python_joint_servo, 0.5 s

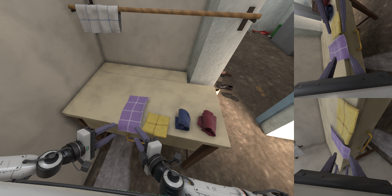R joints 18 26 -83 118 -34 -55 -3, 364 77 830, 73 53 -43, -55 7 -83, 52. L joints 33 77 -94 129 -44 -33 24, 378 206 821, 72 -43 -54, -57 8 -82, 52. Torso joints 390. Base. Head 6 49. Camera 148 8 1356, 66 7 -75, 10 -100 0
right.servo_j([0.314, 0.451, -1.446, 2.053, -0.592, -0.969, -0.049])
right.gripper.move(0.052)
left.servo_j([0.577, 1.348, -1.644, 2.254, -0.770, -0.573, 0.427])
left.gripper.move(0.052)
torso.move(0.390)
base.move(0.000, 0.000, 0.000)
head.move(0.099, 0.850)

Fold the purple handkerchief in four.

right.servo_j([0.245, 0.394, -1.539, 1.772, -1.191, -0.920, 0.229])
left.servo_j([0.312, 1.134, -1.618, 1.909, -1.568, -0.904, 0.888])
